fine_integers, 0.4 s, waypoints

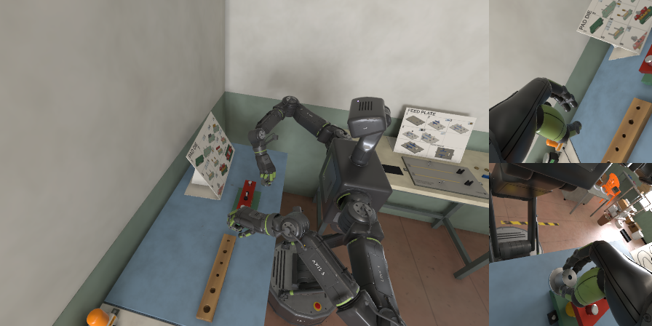R 348 -83 973, 0 -1 -100, -65 76 -1, 23, tips 14 26 124, 25 64 126, 5 63 125, -9 41 57, -21 41 52. L 422 310 1102, 43 10 -90, -79 52 -32, 24, tips 15 -27 124, 24 -66 125, 6 -67 125, -10 -41 66, -21 -39 60. Base. Camera 363 718 1758, 10 -75 -66, -98 -18 6
34849,-8289,97325,10877,-29451,107,2252,1449,2581,12422,2450,6380,12557,531,6287,12533,-949,4075,5730,-2138,4095,5195,42227,30978,110199,-13439,23406,-1790,2406,1500,-2729,12424,2417,-6591,12543,635,-6679,12521,-974,-4051,6637,-2095,-3938,5964,0,0,0

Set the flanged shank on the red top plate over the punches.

39217,-1160,101708,13688,-28260,30,769,1749,5455,11393,2159,4779,11960,549,4961,11964,-1048,4179,5605,-2116,4136,5141,42180,30951,110216,-13429,23401,-1801,2397,1499,-2703,12423,2418,-6640,12545,631,-6750,12526,-978,-4056,6559,-2071,-3940,5978,-3,-6,-1
